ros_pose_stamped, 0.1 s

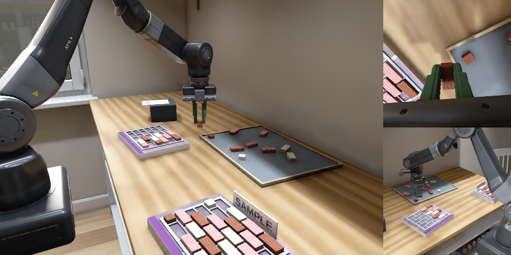R 615 141 74, 0 0 -100, 91 -42 0, 17. Base. Camera 191 -702 370, 40 86 -32, 90 -43 -2
pose: {position: {x: 0.6148, y: 0.1411, z: 0.0740}, orientation: {x: 0.842, y: 0.539, z: 0.000, w: 0.001}}
gripper: {position: 0.0173}
base: {forward: 0.0000, left: 0.0000, turn_left: 0.000}

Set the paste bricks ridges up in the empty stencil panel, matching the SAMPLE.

pose: {position: {x: 0.5729, y: 0.1627, z: 0.0742}, orientation: {x: 0.798, y: 0.603, z: 0.000, w: 0.001}}
gripper: {position: 0.0003}
base: {forward: 0.0000, left: 0.0001, turn_left: 0.000}
